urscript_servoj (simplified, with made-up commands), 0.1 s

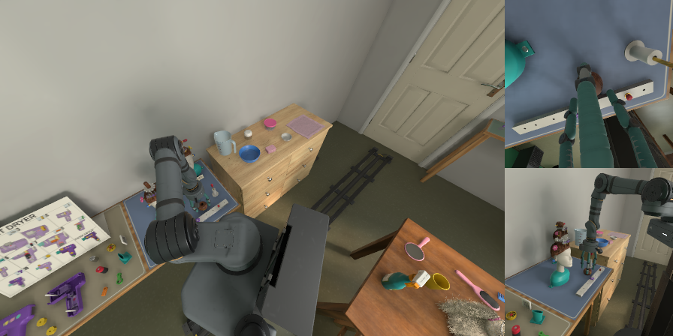R joints -23 72 77 98 0 7 -47, 431 -196 41, 0 1 -100, -8 -100 -1, 74. Torso joints 915. Base. Camera -30 100 982, 24 -56 -79, -92 -39 0
servoj([-0.4060, 1.2592, 1.3374, 1.7090, -0.0068, 0.1157, -0.8247])
rq_move(107)
set_torso([0.915])
set_base([0.000, 0.000, 0.0000])

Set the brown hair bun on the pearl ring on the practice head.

servoj([-0.3983, 1.2503, 1.3838, 1.6759, 0.0046, 0.0972, -0.8252])
